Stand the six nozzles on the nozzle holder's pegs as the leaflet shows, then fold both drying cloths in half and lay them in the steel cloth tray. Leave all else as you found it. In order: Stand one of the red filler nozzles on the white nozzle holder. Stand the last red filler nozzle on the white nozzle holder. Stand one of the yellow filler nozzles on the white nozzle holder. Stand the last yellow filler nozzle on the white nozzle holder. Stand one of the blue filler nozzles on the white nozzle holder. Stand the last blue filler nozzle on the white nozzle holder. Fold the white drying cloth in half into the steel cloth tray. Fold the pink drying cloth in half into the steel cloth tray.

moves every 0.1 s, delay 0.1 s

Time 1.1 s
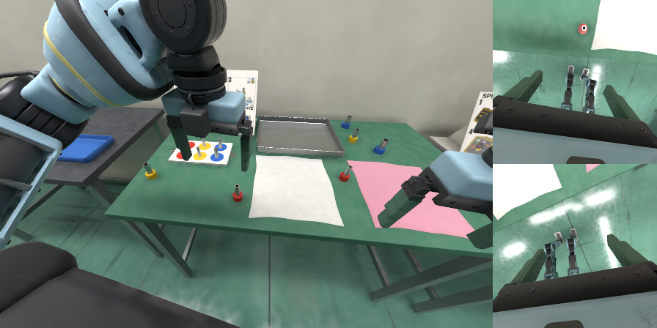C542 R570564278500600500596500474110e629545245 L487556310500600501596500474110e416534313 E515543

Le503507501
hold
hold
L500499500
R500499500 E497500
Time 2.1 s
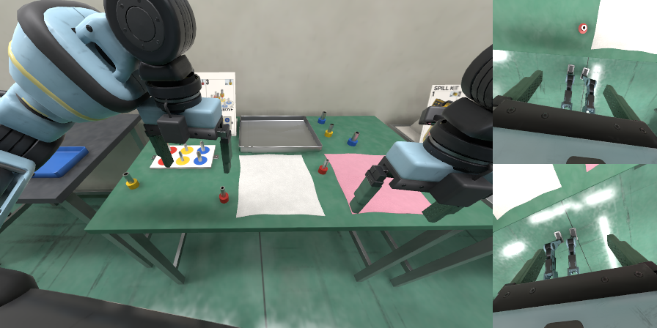C543 R561566290500600500600500490110e625545267 L473558307501600500600499490110e403537299 E505543

hold
hold
hold
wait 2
L501511507500499500460e496494497
L502524515500499500460e492493495
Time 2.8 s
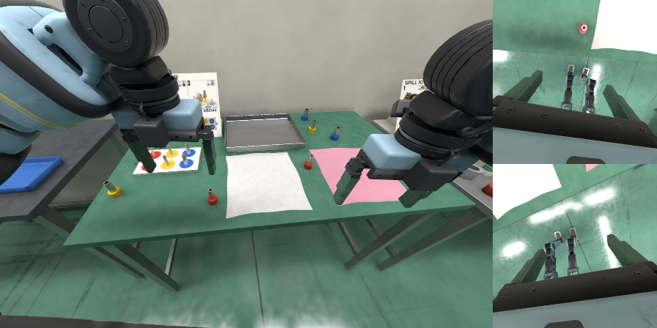C543 R558566292500600500600500494110e623545272 L470558307501600500600499494110e400536295 E503543

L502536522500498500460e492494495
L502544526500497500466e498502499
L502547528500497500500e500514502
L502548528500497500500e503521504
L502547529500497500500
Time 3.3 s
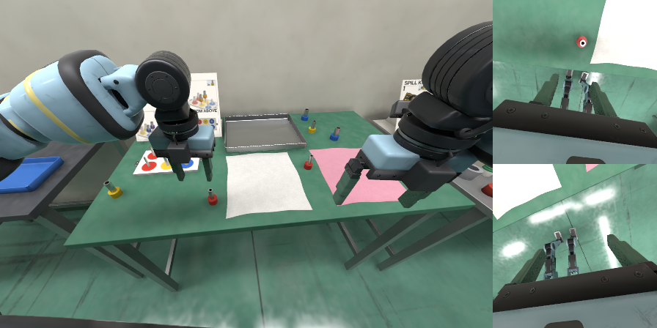C543 R558566292500600500600500494110e623545272 L471580319500600500600500499056e399540295 E503543

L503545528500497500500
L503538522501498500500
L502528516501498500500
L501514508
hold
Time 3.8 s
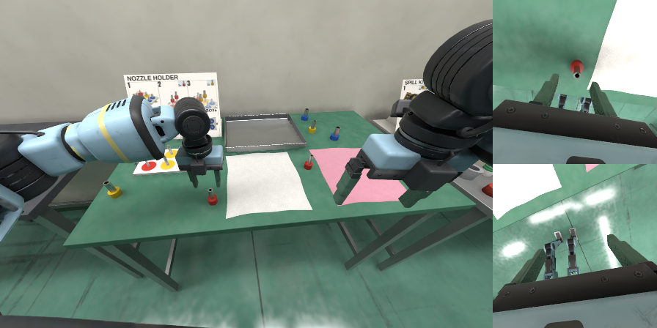C543 R558566292500600500600500494110e623545272 L472599331499600500600501503056e403548297 E503543

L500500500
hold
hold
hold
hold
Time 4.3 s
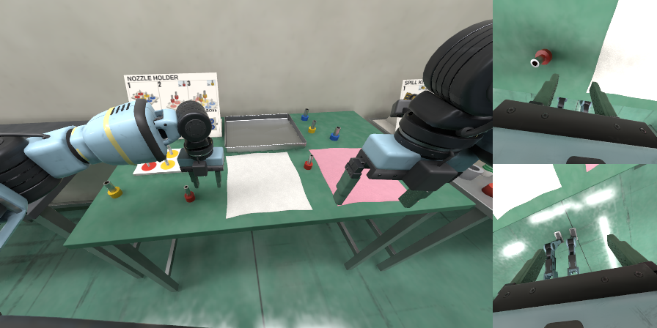C543 R558566292500600500600500494110e623545272 L472600331500600500600500503056e403548297 E503543

L490500502
L477500504
L466500505e475497487
L461500506500500499500
L465500506
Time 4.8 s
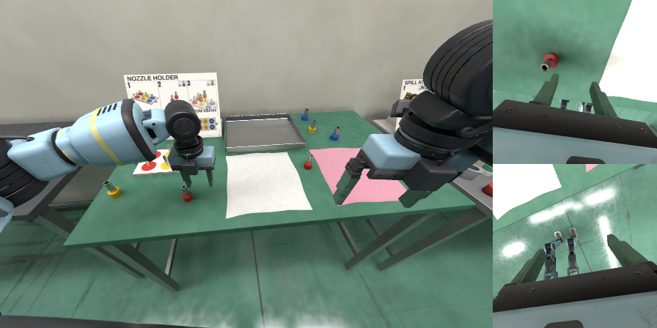C543 R558566292500600500600500494110e623545272 L462600333500600500600500503056e394548292 E503543

L474501504
L487500502
L496500501
hold
L500500500
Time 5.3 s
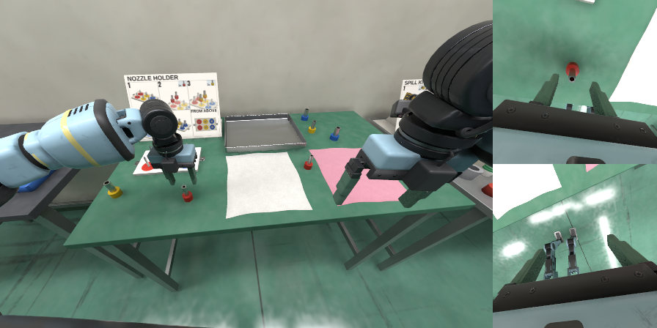C543 R558566292500600500600500494110e623545272 L453600335500600500600500503056e389548289 E503543

L500502500
L499509500
L498517500
L496522500
L496524501
L497523500
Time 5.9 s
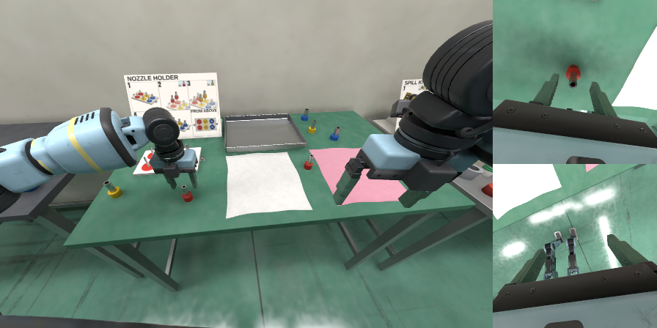C543 R558566292500600500600500494110e623545272 L451607335500600500600500503056e389553288 E503543

L498519500500500501500
L499511500e500501500
hold
hold
L500499500500500500460
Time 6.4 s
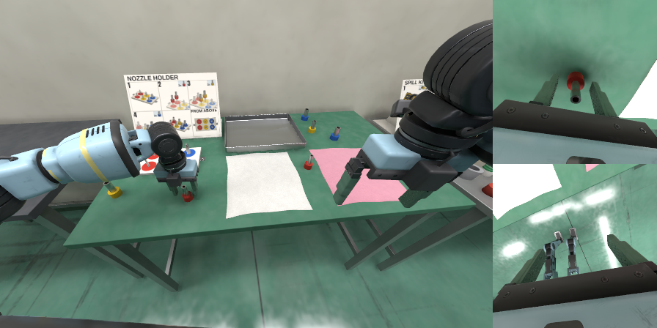C543 R558566292500600500600500494110e623545272 L451614335500600500600500503056e389554288 E503543

L500500500500500500460
L500500500500500500460
L500500500500500500460
hold
hold
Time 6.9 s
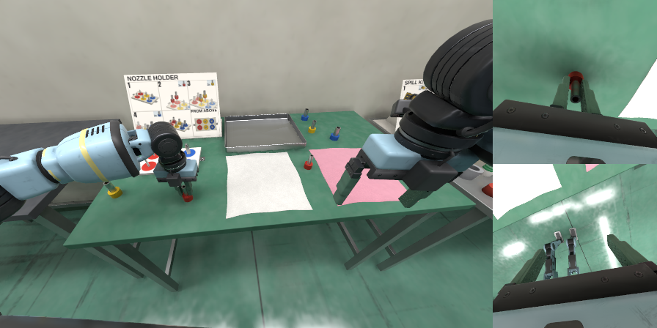C543 R558566292500600500600500494110e623545272 L451614335500600500600500503015e389554288 E503543

hold
hold
L500491500
L500481500
L500470500
L500464500
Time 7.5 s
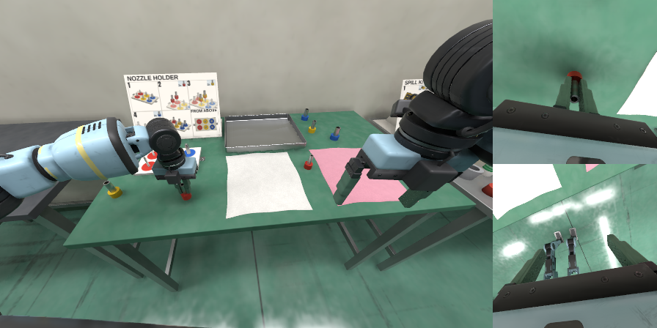C543 R558566292500600500600500494110e623545272 L451610335500600500600500503014e389552288 E503543

L500460500
L500463499e501482501
L501471500e500484500
L501480500
L500490500
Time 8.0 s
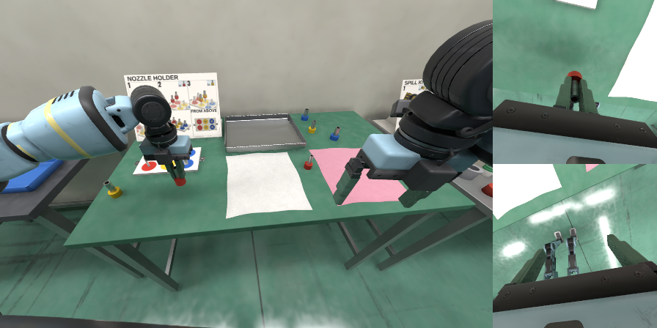C543 R558566292500600500600500494110e623545272 L451591335500600500600500503014e389543289 E503543

hold
hold
hold
B503499499
B511494497
B522488493
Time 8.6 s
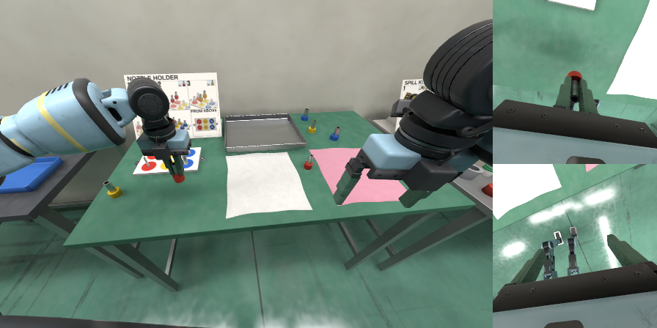C543 R558566292500600500600500494110e624545273 L451589335500600500600500503014e390543290 E503543

B534481489
B544476486
B551472485
B554470484
B555470483
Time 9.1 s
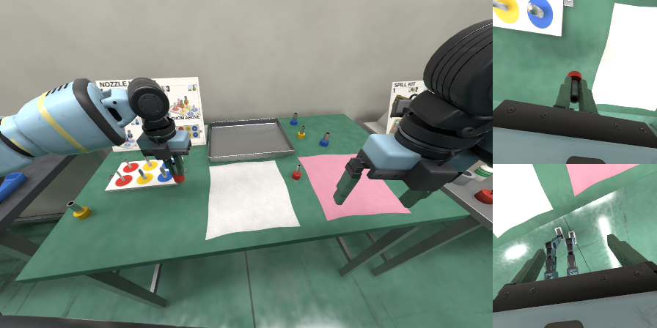C543 R558566292500600500600500494110e626545274 L451589335500600500600500503014e391543292 E503543

B553471483
B548473485
B541477488
B532483490
B521489493
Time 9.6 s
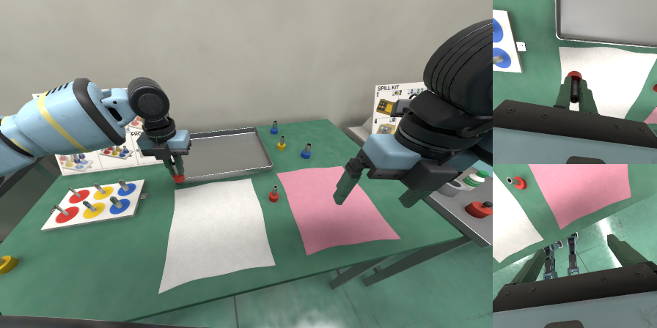C543 R558566292500600500600500494110e624545272 L451589334499600500600501503014e389543290 E503543

B509495497
hold
hold
hold
hold
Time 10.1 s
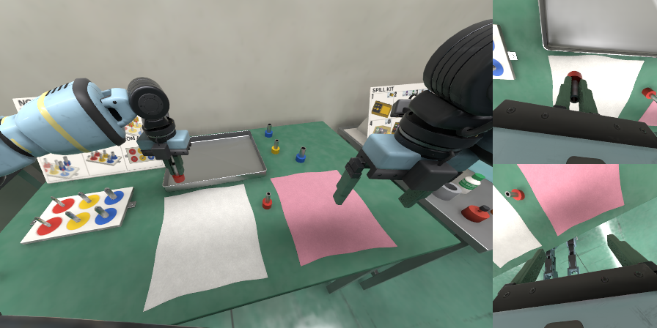C543 R558566292500600500600500494110e623545272 L451589335500600500600500503014e389543289 E503543

hold
hold
hold
hold
hold
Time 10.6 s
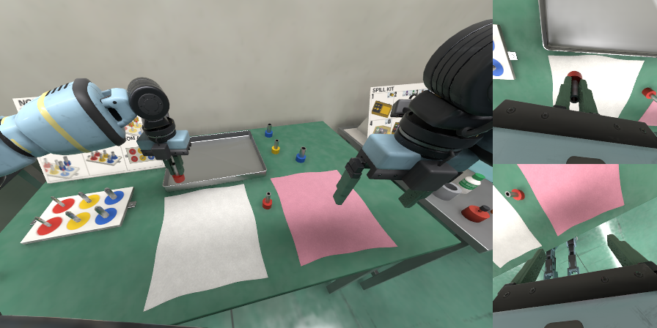C543 R558566292500600500600500494110e623545272 L451589335499600500600501503014e389543289 E503543

L488500499500499500500
L474500497
L460500496500498500500
L452500495500498500500
L448501494500497500500
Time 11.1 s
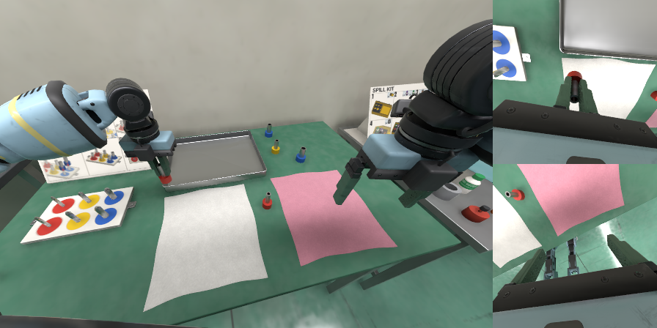C543 R558566292500600500600500494110e623545272 L435589333500600500600500506014e379544281 E503543

L447501494500497500500e473499471
L447500495500497500500e476498471
L448500495500497500500e479500472
L448500495500497500500e481500472
L448502495
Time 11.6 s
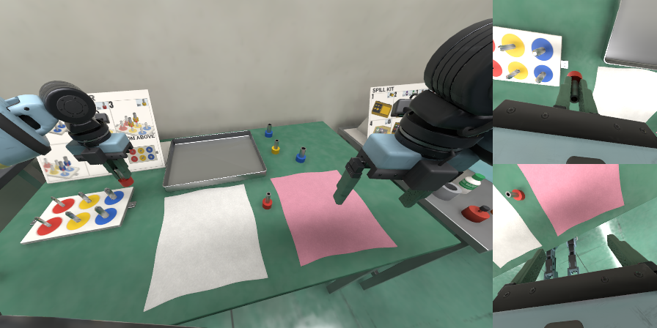C543 R558566292500600500600500494110e623545272 L407589331500600500599500511014e366544265 E503543

L448499495500498500500
L448500495500497500500
L447501495500497500500
L447501495500497501500
L448500495500497501500
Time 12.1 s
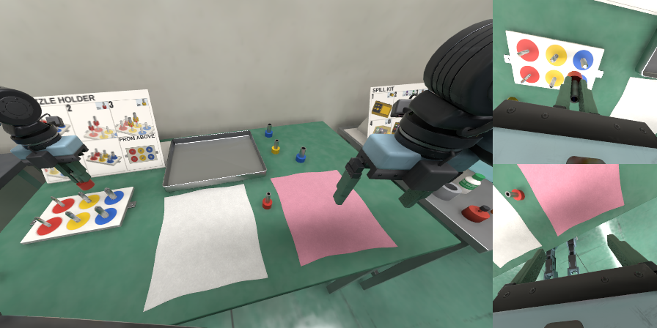C543 R558566292500600500600500494110e623545272 L379589328500600500599500516014e360545253 E503543

L449500495500497500500
L449503495500497500500
L453506495
L467512497500498501500
L484517499
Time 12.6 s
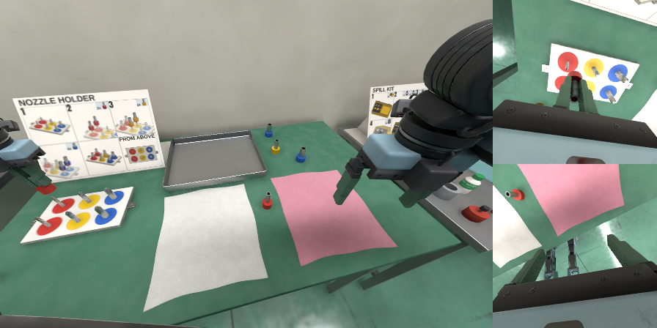C543 R558566292500600500600500494110e623545272 L354592326500600500598500521014e359546249 E503543

L495513500
L499504500
hold
hold
L500504499
L499507499e499497498
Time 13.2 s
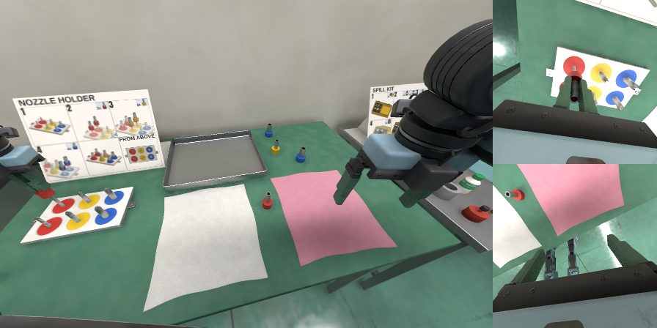C543 R558566292500600500600500494110e623545272 L353596326500600500598500521014e358546249 E503543

L499509499
L500508500
L500513500
L500516500
L501519499
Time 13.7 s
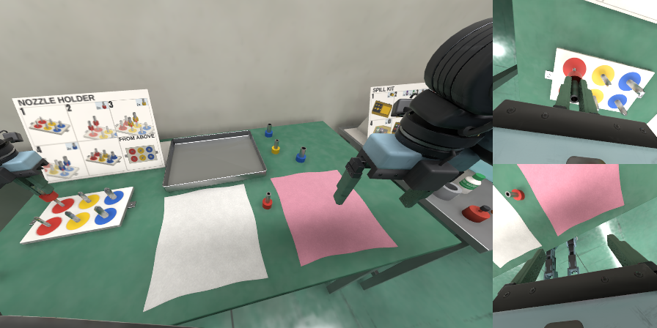C543 R558566292500600500600500494110e623545272 L352601326499600500598501521014e358546248 E503543

L501519499
L501518499
L501516499
L501510499
hold
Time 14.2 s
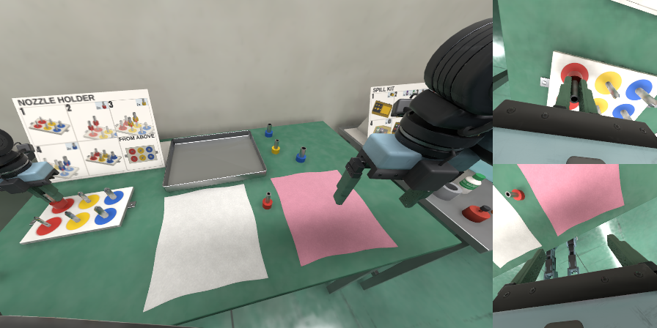C543 R558566292500600500600500494110e623545271 L352610326500600500598500521014e358548248 E503543

hold
hold
L500500500500500500500
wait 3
L500499500500500500517
hold
hold
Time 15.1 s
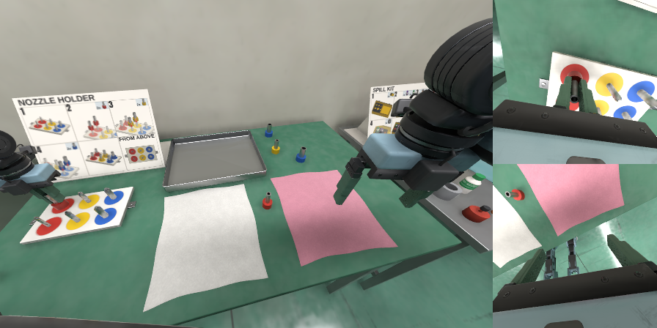C543 R558566292500600500600500494110e623545272 L352610326500600500598500521028e358548249 E503543

hold
L500495500
L501483499
L504471499500500500525
L512462499
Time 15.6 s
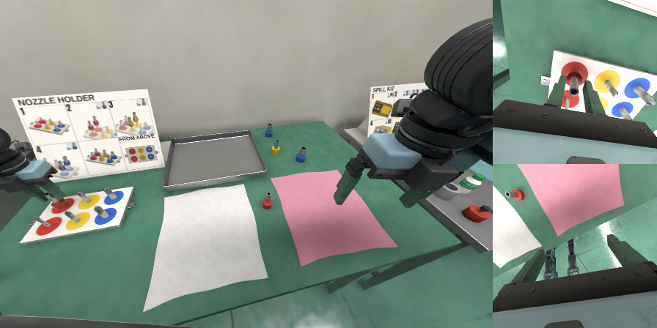C543 R558566292500600500600500494110e623545272 L353604326500600500598500521045e358547248 E503543

L524465500
L540481500
L552496501
L556502500
L556502500e504499511
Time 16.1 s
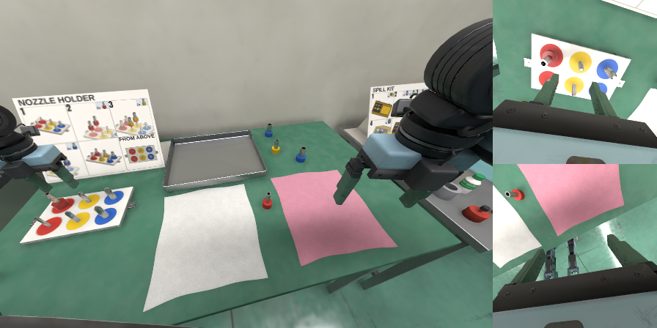C543 R558566292500600500600500494110e623545272 L374595326499600500598501521056e359546249 E503543

L555502501e506498515
L555502501e508499519
L556503500e509501520
L556502500e512501524
L555501500e515501527
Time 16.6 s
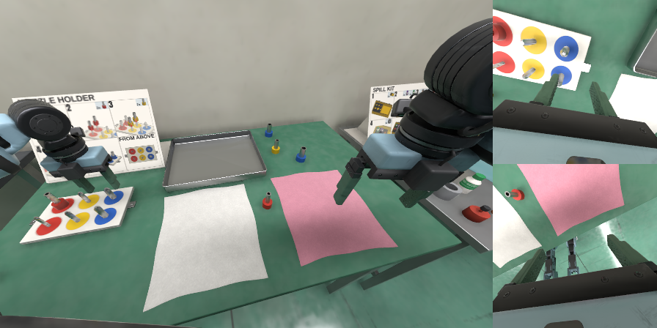C543 R558566292500600500600500494110e623545272 L404596326499600500598501521056e363546260 E503543

L555502500e516501527
L556502500e519501529
L555502501e522501531
Re501498499 L555502501e526501532
L555502500e529501532
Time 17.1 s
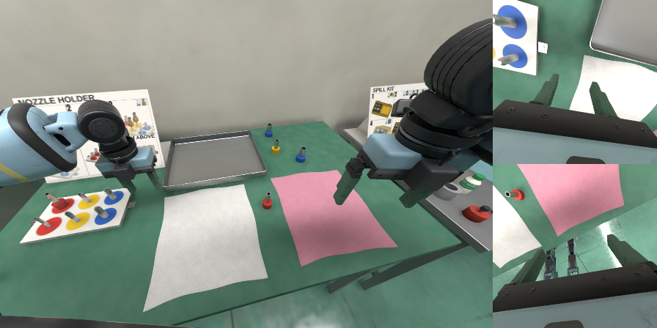C543 R558566292500600500600500494110e623545271 L431596325499600500598501521056e372546272 E503543

L555501501e532500531
L555503501e535502531
L555501501e537501529
L556502500e540501527
L556501501e543500525
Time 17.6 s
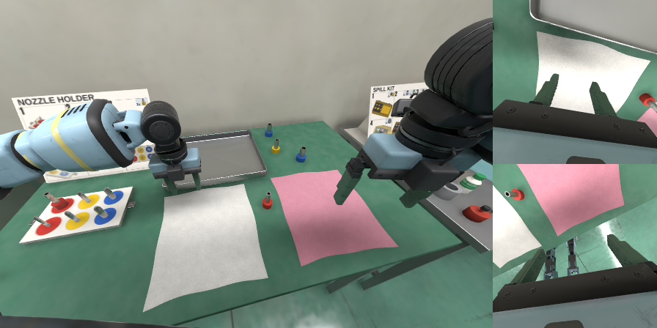C543 R558566292500600500600500494110e623545271 L464597325500600500598500521056e394547292 E503543

L556502500e545501523
L555502500e547501520
L555501501e547500516
L555502501e549500513
L555503500e550501510
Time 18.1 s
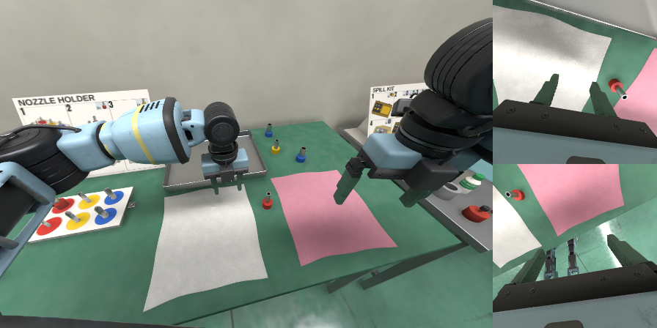C543 R558566292500600500600500494110e623545271 L494599325500600500598500521056e420547302 E503543

L555501501e552500507
L550501501e548500503
L539501500
L526501500
L512500500
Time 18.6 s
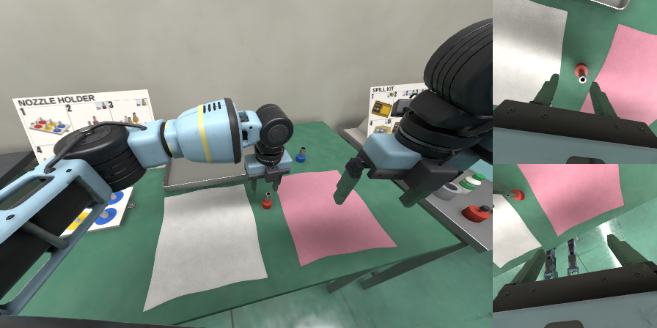C543 R558566292500600500600500494110e623545271 L516599325500600500598500521056e440547304 E503543

hold
L500500500
hold
L500503501
L500511502
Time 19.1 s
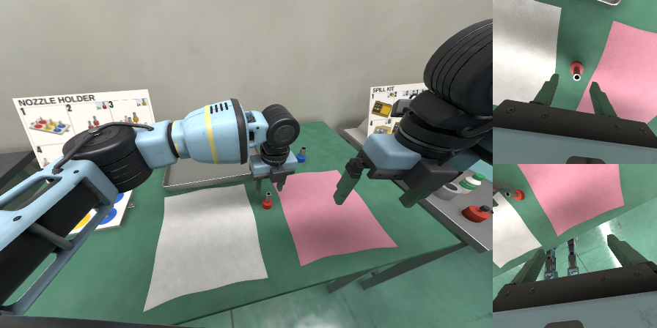C543 R558566292500600500600500494110e623545271 L518600325500600500598500521056e443547304 E503543

L500520503
L500525503
L500524503
L500522503
L500517502
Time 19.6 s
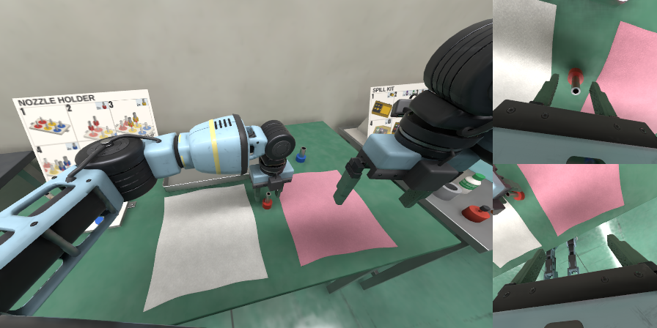C543 R558566292500600500600500494110e623545271 L519611327500600500598500521056e444554303 E503543

L500509501
hold
hold
L500500500500500500460
L500500500500500500460
L500500500500500500460
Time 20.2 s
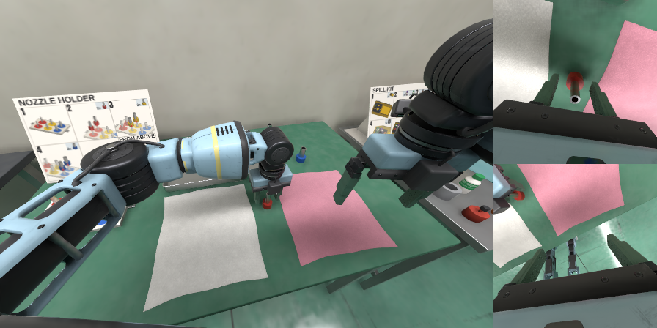C543 R558566292500600500600500494110e623545271 L519614327500600500598500521047e444555303 E503543

L500500500500500500460
hold
hold
hold
hold
L500487500e499489501
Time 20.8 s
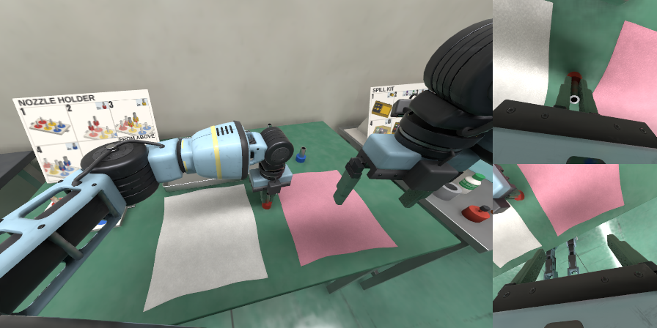C543 R558566292500600500600500494110e623545271 L519614327500600500598500521014e444555303 E503543

L499473500
L495459499
L488454497
L475457496
L462468495
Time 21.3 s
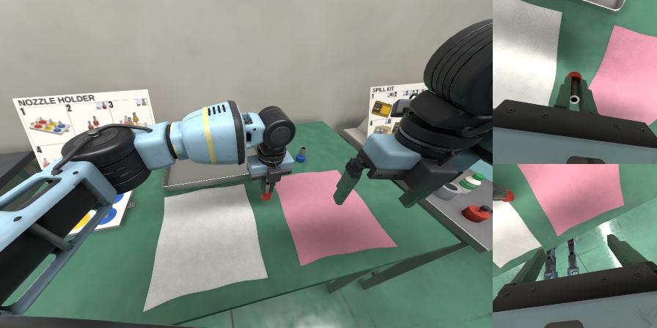C543 R558566292500600500600500494110e623545271 L516598327500600500598499521014e441547304 E503543

L453482495e454490497
L449492494e450494494
L447498493
L446500493
L446501493
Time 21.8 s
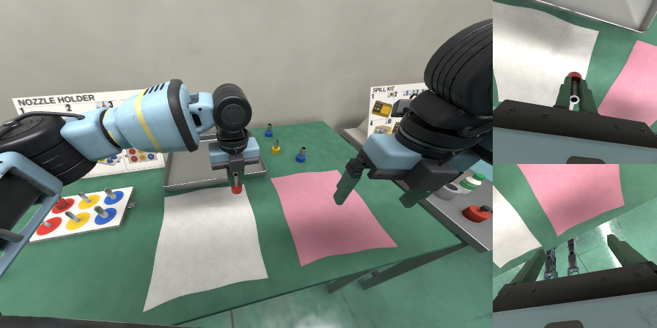C543 R558566292500600500600500494110e623545271 L489589323501600501598499521014e412543300 E503543

L446501493
L447501493e453500477
L447501493e455499474
L447500493e458501472
L447500493e461502470
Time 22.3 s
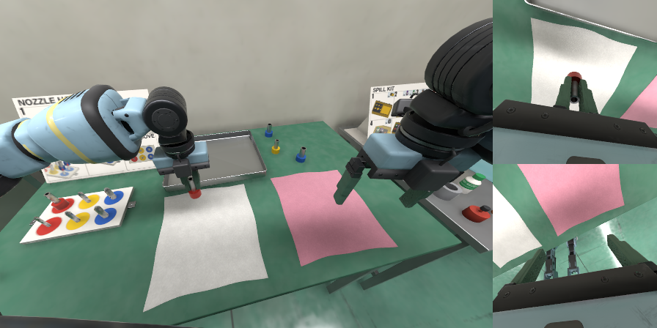C543 R558566292500600500600500494110e623545271 L460589320500600501598499521014e387544287 E503543

L447500493e463500467
L447500494
L447501493
L447501493
L447499494
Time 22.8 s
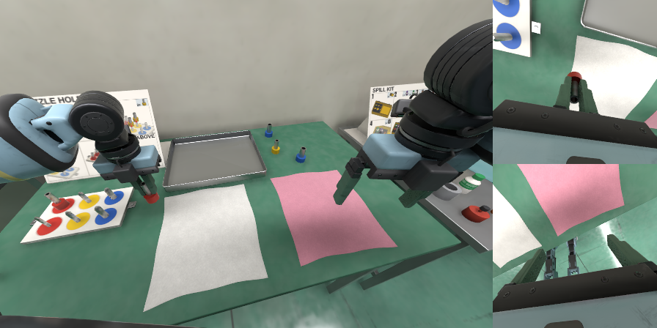C543 R558566292500600500600500494110e623545271 L431590317500600500598500521014e368545268 E503543

L447500494
L447500494
L447500494
L447500493
L447501493
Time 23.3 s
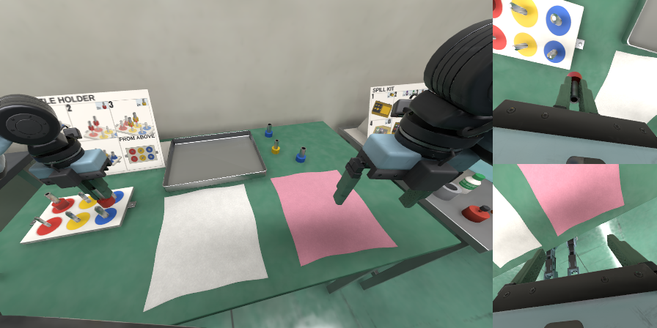C543 R558566292500600500600500494110e623545271 L402589314500600500598500521014e358545248 E503543

L447500494
L447500494
L446500494
L447501494
L448502494
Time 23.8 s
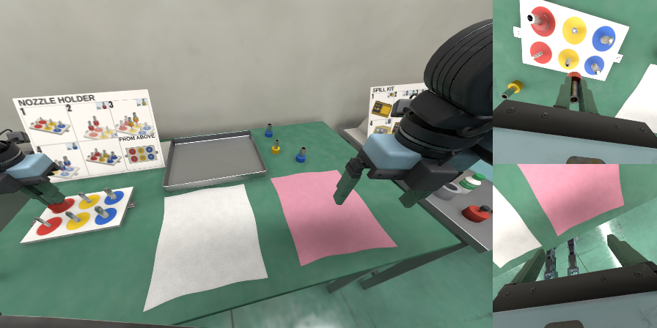C543 R558566292500600500600500494110e623545271 L374590311500600500598500521014e355545235 E503543

L452505494
L466512496
L483517498
L494513499
hold
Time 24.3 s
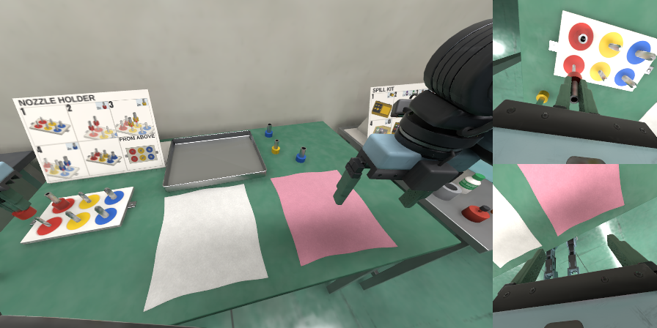C543 R558566292500600500600500494110e624545271 L356595309500600500598500521014e354545231 E503543

hold
L501500500
hold
L501504502
L501507503
L501508502
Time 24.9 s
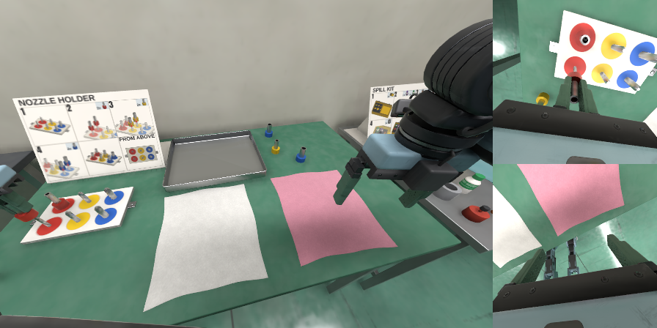C543 R558566292500600500600500494110e623545271 L356596309500600500598500521014e354545231 E503543

L500509501
L500512500
L500516500
L500518500
L500518500
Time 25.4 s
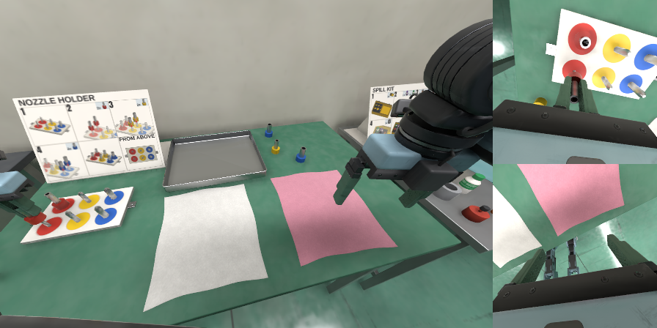C543 R558566292500600500600500494110e623545271 L356603309500600500598500521014e354546231 E503543

L500518500
L500516500
L500509500
hold
hold
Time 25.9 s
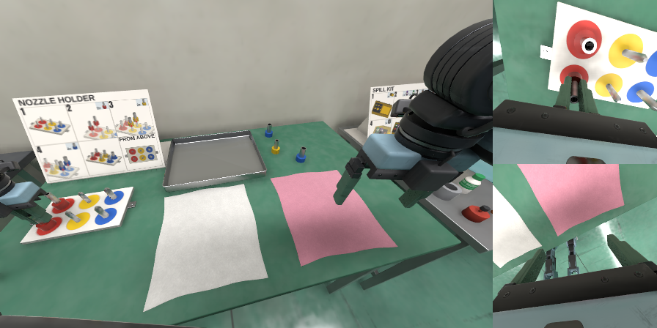C543 R558566292500600500600500494110e623545271 L356611309500600500598500521014e354546232 E503543

L500500500500500500517
hold
hold
hold
L500498500
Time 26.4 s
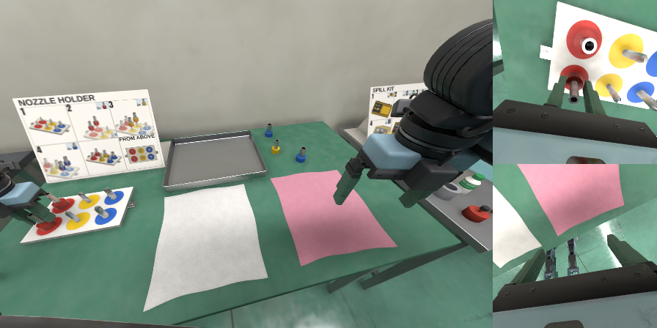C543 R558566292500600500600500494110e623545271 L356611309500600500598500521031e354546232 E503543

L500489500
L500478499500500500525
L499467496
L497462491
L492475476
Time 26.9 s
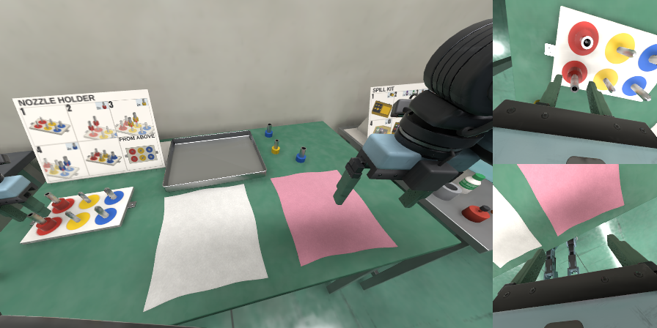C543 R558566292500600500600500494110e623545271 L355600308500600500598500521056e354545229 E503543

L488493462500500499500
L485504455
L485507454e503492454
L485508455500499500500e505494457
L486507458e507494460
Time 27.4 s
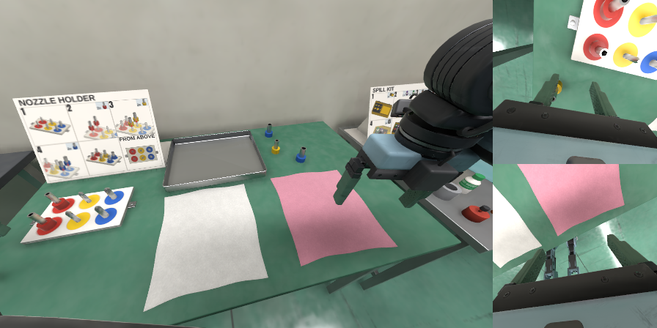C543 R558566292500600500600500494110e623545271 L348598287500600500598500521056e355540207 E503543

L488506466e507494469
L492505476e506496478
L496502488
L499501496
hold
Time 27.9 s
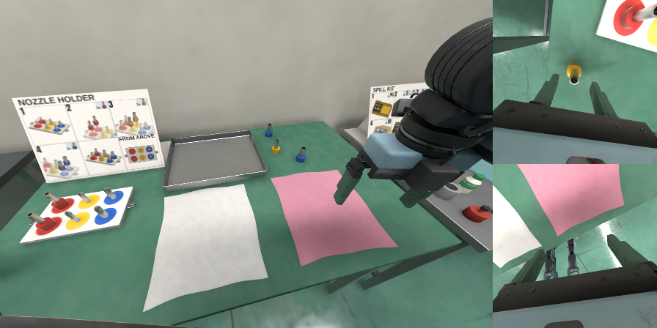C543 R558566292500600500600500494110e623545271 L344600274500600501598500522056e357538197 E503543

hold
L500508500
L499517500
L499522500
L499522500
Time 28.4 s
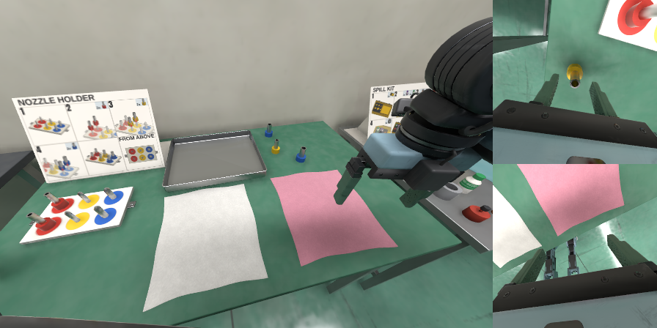C543 R558566292500600500600500494110e623545271 L343606274500600500598500522056e357538198 E503543

L500520500
L500517500
L499510500
L499504500
hold
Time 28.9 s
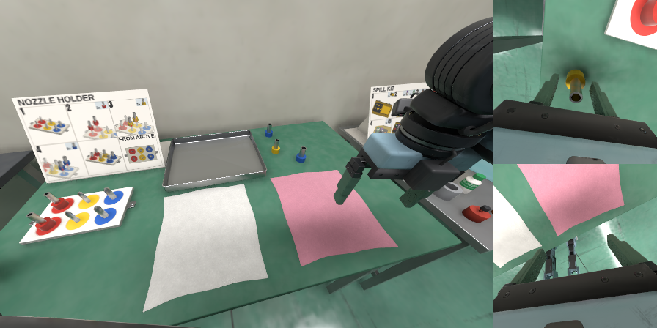C543 R558566292500600500600500494110e623545271 L343613274500600500598500522056e356538199 E503543

L500500500500500500460
L500500500500500500460
L500500500500500500460
L500500500500500500465
hold
